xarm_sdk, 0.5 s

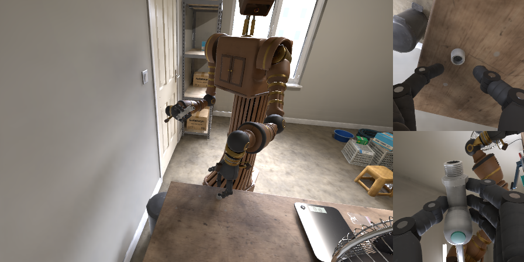R 512 19 1092, 17 93 32, -38 36 -85, 18, tips 0 -20 145, 23 16 147, 0 16 147, -23 16 147. L 607 435 932, 12 -7 -99, 43 90 -2, 37, tips 0 28 145, 23 -103 129, 0 -27 146, -23 -103 129. Camera 1022 770 1491, -55 -68 -49, -79 61 4
right.set_servo_cartesian([512.4, 18.5, 1092.0, -69.3, 24.8, -1.4])
right.set_gripper_position(122)
right.move_thumb(0.0, -19.8, 144.8)
right.move_index(23.0, 16.0, 146.7)
right.move_middle(0.0, 16.0, 146.8)
right.move_ring(-23.0, 16.1, 146.9)
left.set_servo_cartesian([607.0, 435.4, 932.5, -179.1, 8.0, 154.8])
left.set_gripper_position(250)
left.move_thumb(0.0, 28.3, 144.5)
left.move_index(23.0, -102.7, 129.1)
left.move_middle(0.0, -26.5, 146.4)
left.move_ring(-23.0, -102.6, 129.1)

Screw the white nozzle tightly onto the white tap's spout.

right.set_servo_cartesian([512.4, 18.5, 1092.2, -69.3, 24.8, -1.4])
right.set_gripper_position(22)
right.move_thumb(0.0, 3.0, 134.5)
right.move_index(23.0, 3.3, 142.0)
right.move_middle(0.0, 2.3, 142.0)
right.move_ring(-23.0, 2.4, 142.0)
left.set_servo_cartesian([609.7, 430.5, 899.7, -179.1, 8.0, 154.8])
left.move_thumb(0.0, 28.4, 144.5)
left.move_index(23.0, -102.6, 129.2)
left.move_middle(0.0, -26.6, 146.4)
left.move_ring(-23.0, -103.1, 128.5)
